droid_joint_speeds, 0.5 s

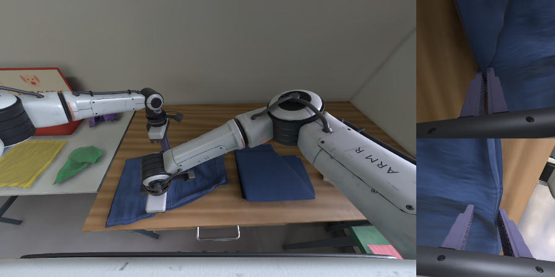R joints 84 -12 -111 91 -101 58 11, 299 175 825, 2 22 -97, -99 -11 -4, 43. L joints 87 30 -108 76 97 -74 -43, 509 185 839, -11 -1 -99, -99 -3 11, 6. Torso joints 395. Base. Head 0 50. Camera 147 0 1359, 64 0 -77, 0 -100 0

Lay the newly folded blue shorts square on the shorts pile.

[-0.02, 0.00, -0.03, 0.03, -0.06, -0.02, 0.06, 0.57, 0.00, 0.00, 0.00, 0.00, 0.00, 0.00, 0.00, 0.95, 0.000, 0.000, 0.000, 0.000, 0.00, 0.00]
